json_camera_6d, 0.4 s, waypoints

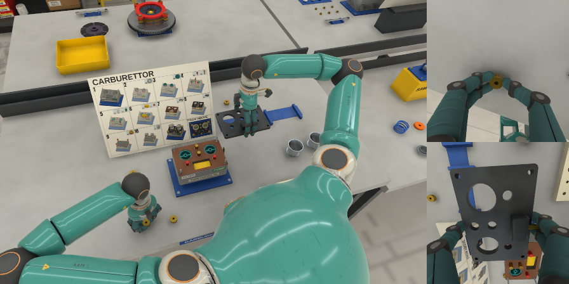R 105 -79 1031, -5 60 80, 31 77 -56, 108, tips 0 -64 146, 12 61 147, -12 61 147. L -215 257 936, -6 61 79, 75 -49 44, 13, tips 0 15 145, 12 -15 146, -12 -15 146. Base. Camera 932, 6 -60 -80
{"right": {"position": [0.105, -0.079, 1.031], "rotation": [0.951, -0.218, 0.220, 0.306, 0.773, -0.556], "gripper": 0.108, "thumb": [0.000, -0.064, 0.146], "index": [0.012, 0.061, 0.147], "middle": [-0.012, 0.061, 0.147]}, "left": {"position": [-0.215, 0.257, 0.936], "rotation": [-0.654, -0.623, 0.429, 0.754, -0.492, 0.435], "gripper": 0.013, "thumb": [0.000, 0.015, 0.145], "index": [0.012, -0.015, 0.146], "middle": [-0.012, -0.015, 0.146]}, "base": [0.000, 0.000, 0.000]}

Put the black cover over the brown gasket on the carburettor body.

{"right": {"position": [-0.020, 0.000, 0.958], "rotation": [0.951, -0.215, 0.224, 0.306, 0.771, -0.559], "gripper": 0.094, "thumb": [0.000, -0.037, 0.148], "index": [0.012, 0.040, 0.149], "middle": [-0.012, 0.040, 0.149]}, "left": {"position": [-0.215, 0.257, 0.935], "rotation": [-0.654, -0.624, 0.429, 0.754, -0.492, 0.434], "gripper": 0.000, "thumb": [0.000, 0.002, 0.140], "index": [0.012, -0.004, 0.142], "middle": [-0.012, -0.005, 0.143]}, "base": [0.000, 0.000, 0.000]}
